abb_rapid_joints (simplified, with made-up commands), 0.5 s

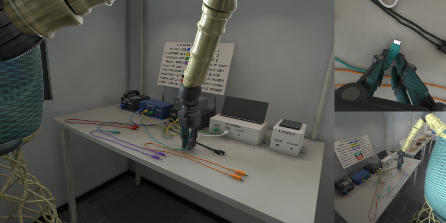R joints 125 38 14 117 -90 -30 59, 636 -334 814, 10 1 -99, 6 -100 0, 16. Torso joints 684. Base. Camera -68 -806 1188, 73 62 -27, 66 -75 4
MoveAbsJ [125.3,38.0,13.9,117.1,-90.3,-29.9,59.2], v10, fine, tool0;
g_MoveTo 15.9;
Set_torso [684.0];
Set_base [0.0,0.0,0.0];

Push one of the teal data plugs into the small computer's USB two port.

MoveAbsJ [123.9,37.7,13.9,116.6,-91.6,-29.2,60.3], v30, fine, tool0;
g_MoveTo 0.0;
Set_base [-0.1,0.0,0.0];
